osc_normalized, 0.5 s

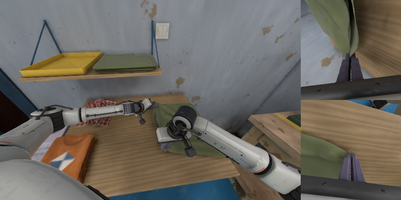R 406 88 895, 6 20 -98, -60 79 12, 3. L 660 247 903, 83 -23 -50, -29 59 -75, 3. Base. Head 26 37. Camera 148 38 1382, 72 35 -61, 44 -90 0

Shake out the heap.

[-0.003, -0.243, 0.000, -0.001, 0.004, -0.151, 0.95, 0.079, -0.392, 0.001, 0.003, 0.003, -0.145, 0.92, 0.046, 0.007, 0.151, 0.000, 0.000]
